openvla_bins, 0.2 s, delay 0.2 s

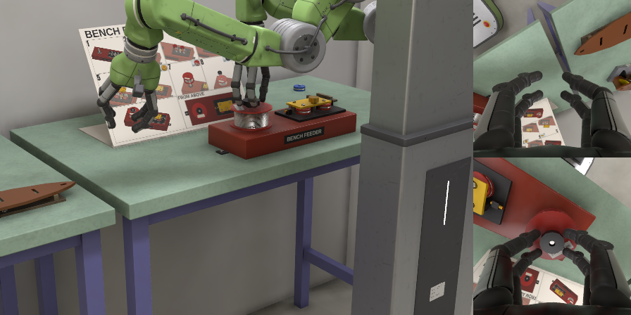R 34 -140 1760, 0 94 33, -38 30 -87, 35, tips 19 -25 146, 18 25 146, -18 26 146, -18 -26 146. L -221 -76 1460, -28 76 59, -95 -14 -27, 30, tips 18 23 146, 18 -23 146, -18 -23 147, -18 23 147. Base. Camera 569, 0 -94 -33

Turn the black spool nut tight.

128 128 128 128 54 102 72 128 128 128 128 128 128 128 128 128 128 128 128 128 128 128 128 128 128 61 128 128 128 128 128 128 128 128 128 128 128 128 128 128 128
